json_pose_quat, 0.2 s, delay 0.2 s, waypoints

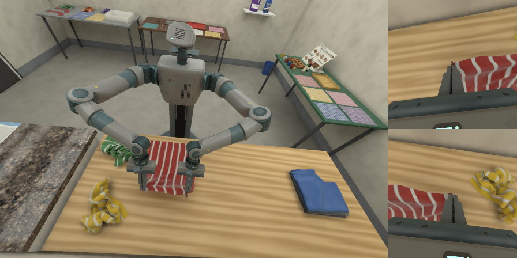R 722 -112 952, 42 2 -91, 1 -100 -1, 3. L 712 122 952, 41 -2 -91, -1 -100 1, 2. Base. Camera 945 84 1752, -63 4 -77, -6 99 11
{"right": {"position": [0.722, -0.112, 0.952], "rotation": [0.008, -0.977, -0.002, -0.213], "gripper": 0.003}, "left": {"position": [0.712, 0.122, 0.952], "rotation": [0.008, 0.977, -0.003, 0.211], "gripper": 0.002}, "base": [0.000, 0.000, 0.000]}

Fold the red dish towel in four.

{"right": {"position": [0.708, -0.116, 0.967], "rotation": [0.003, -0.970, 0.000, -0.242], "gripper": 0.000}, "left": {"position": [0.699, 0.127, 0.966], "rotation": [-0.001, 0.971, -0.001, 0.240], "gripper": 0.000}}
